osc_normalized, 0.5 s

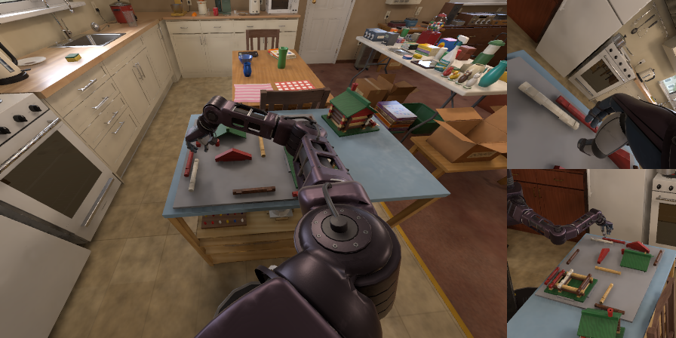R 582 -247 922, 11 -13 -98, 75 66 0, 26, tips 13 20 105, 20 59 105, 5 58 106, -8 34 56, -18 32 50. Base. Head -45 49. Camera 106 -58 1356, 47 -46 -76, -70 -71 0

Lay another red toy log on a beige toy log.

[0.392, 0.159, -0.234, -0.029, -0.021, 0.209, 0.36, 0.000, 0.000, 0.000, 0.000, 0.000, 0.000, 0.000, 0.000, 0.000, 0.000, 0.000, 0.000, 0.000, 0.000, 0.000, 0.000, 0.000, 0.000, 0.000, 0.000]
